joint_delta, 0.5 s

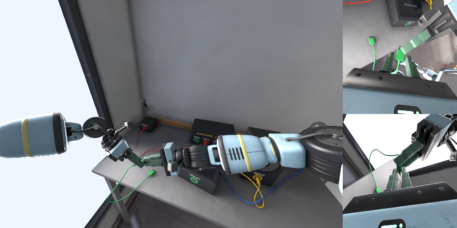R joints 118 24 -115 99 -139 -9 -26, 508 96 977, 14 94 -31, 34 25 91, 11. L joints 126 47 -110 101 -52 51 -14, 503 127 977, -3 -63 -78, -78 -47 41, 32. Torso joints 427. Base. Camera 194 0 1364, 88 0 -48, 0 -100 0

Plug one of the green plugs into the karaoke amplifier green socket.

R500500500500500500500517 L499500500500500499500468
